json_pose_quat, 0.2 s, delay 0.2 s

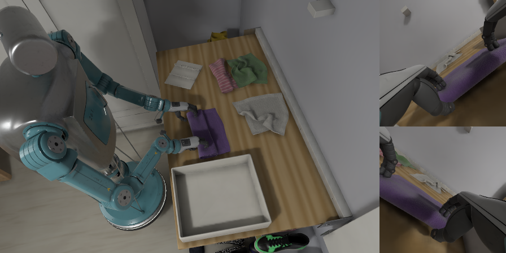R 504 -77 814, 37 12 -92, 93 -5 37, 44, tips 15 17 124, 21 76 126, 4 76 125. L 493 105 814, 38 -11 -92, -93 -5 -37, 44, tips 15 -17 124, 21 -76 125, 4 -76 126. Base. Camera 465 -670 1915, 1 55 -84, 98 -18 -11
{"right": {"position": [0.504, -0.077, 0.814], "rotation": [0.091, 0.702, 0.684, 0.178], "gripper": 0.044, "thumb": [0.015, 0.017, 0.124], "index": [0.021, 0.076, 0.126], "middle": [0.004, 0.076, 0.125]}, "left": {"position": [0.493, 0.105, 0.814], "rotation": [0.093, -0.701, 0.684, -0.178], "gripper": 0.044, "thumb": [0.015, -0.017, 0.124], "index": [0.021, -0.076, 0.125], "middle": [0.004, -0.076, 0.126]}, "base": [0.000, 0.000, 0.000]}

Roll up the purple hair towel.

{"right": {"position": [0.504, -0.077, 0.807], "rotation": [0.095, 0.700, 0.685, 0.181], "gripper": 0.041, "thumb": [0.015, 0.020, 0.124], "index": [0.021, 0.074, 0.126]}, "left": {"position": [0.493, 0.105, 0.807], "rotation": [0.098, -0.700, 0.684, -0.183], "gripper": 0.042, "thumb": [0.015, -0.020, 0.124], "index": [0.021, -0.074, 0.125], "middle": [0.004, -0.075, 0.125]}}
